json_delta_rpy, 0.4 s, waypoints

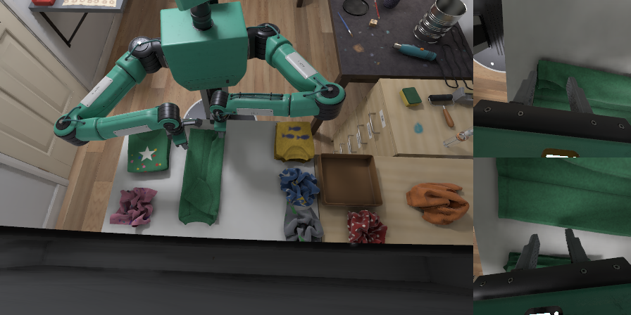R 398 -151 77, 1 3 -100, 99 15 2, 41. L 352 14 57, -2 -5 -100, 98 -17 -1, 47. Base. Camera 857 22 970, -37 4 -93, 14 99 -1

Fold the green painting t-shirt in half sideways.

{"right": {"position": {"x": -47.4, "y": 15.5, "z": -18.8}, "rotation": {"roll": 0.7, "pitch": 0.7, "yaw": -13.8}, "grip": 0.44}, "left": {"position": {"x": 0.7, "y": -1.2, "z": -7.5}, "rotation": {"roll": 0.0, "pitch": -0.1, "yaw": 0.0}}, "base": {"forward": 0.0, "left": 0.1, "turn_left": 0.0}}
